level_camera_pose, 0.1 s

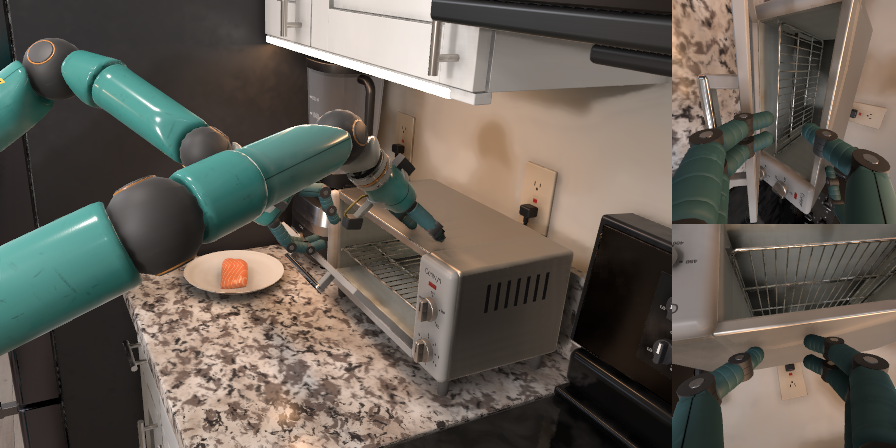R 150 356 922, 59 67 45, -50 -13 86, 40, tips 0 -29 145, 12 28 146, -12 27 146. L -8 389 965, 71 62 34, 56 -79 27, 28, tips 0 27 145, 12 -18 145, -12 -18 145. Camera 587, 1 36 93, 100 -4 0
R537589480559567545450487586040t500500500i500500500m500500500 L498597491571562534556421527028t500500500i500500500m500500500

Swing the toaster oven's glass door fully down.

R538593481558569544450487586044t500496500i500501500m500501500 L494608489571562534556421527010t500485496i500510497m500510497
